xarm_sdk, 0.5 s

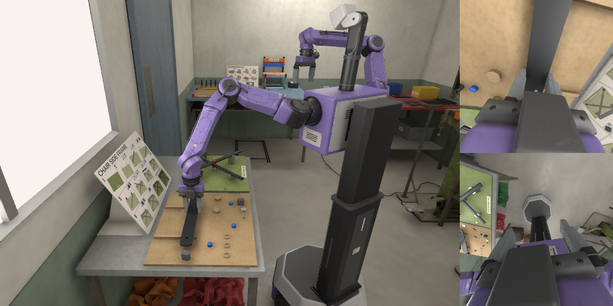R 357 -37 464, 0 0 -100, 0 -100 0, 94. L 117 694 45, 0 0 -100, 48 88 0, 41. Base. Camera -743 992 702, 80 -43 -41, -47 -88 1
right.set_servo_cartesian([356.5, -36.5, 463.7, 179.9, 0.0, 0.0])
right.set_gripper_position(850)
left.set_servo_cartesian([117.4, 694.1, 45.3, 179.9, 0.1, 151.4])
left.set_gripper_position(370)
base.move(0.0, 0.0, 0.0)

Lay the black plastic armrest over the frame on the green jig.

right.set_servo_cartesian([356.6, -37.4, 463.6, 180.0, 0.0, 0.0])
left.set_servo_cartesian([199.4, 661.5, 116.7, 179.9, 0.0, 151.4])
left.set_gripper_position(12)
base.move(0.0, -0.1, 0.0)
